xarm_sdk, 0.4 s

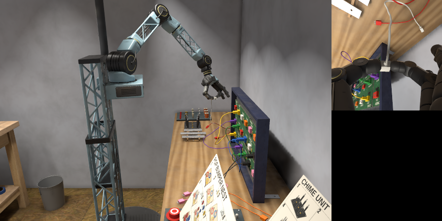R 680 263 286, 19 -36 -91, 93 37 5, 14, tips 0 -22 157, 30 95 176, 0 16 160, -30 95 176. Base. Camera 187 -1568 753, 7 96 -28, 100 -9 -5
arm.set_servo_cartesian([679.6, 263.0, 286.1, 176.6, 23.8, 110.2])
arm.set_gripper_position(78)
arm.move_thumb(0.0, -21.7, 157.3)
arm.move_index(30.3, 94.6, 175.8)
arm.move_middle(0.0, 15.5, 159.8)
arm.move_ring(-30.3, 95.4, 175.8)
base.move(0.0, 0.0, 0.0)

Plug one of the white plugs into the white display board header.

arm.set_servo_cartesian([706.6, 264.8, 346.8, 176.5, 24.6, 114.8])
arm.set_gripper_position(0)
arm.move_thumb(0.0, -12.0, 153.0)
arm.move_index(30.3, 94.7, 175.7)
arm.move_middle(0.0, -0.5, 151.5)
arm.move_ring(-30.3, 95.9, 175.6)
base.move(0.1, 0.0, 0.0)
